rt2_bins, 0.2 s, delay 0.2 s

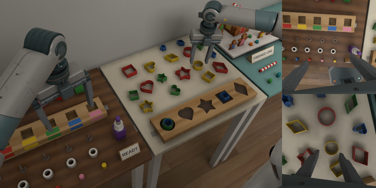R 615 -469 60, 0 1 -100, -63 -78 0, 61. L 594 195 253, 0 0 -100, 0 -100 0, 128. Base. Camera 147 314 865, 47 -42 -78, -65 -76 2

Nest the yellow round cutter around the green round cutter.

0 128 127 128 128 128 128 134 128 128 128 128 128 128 0 128 128 128
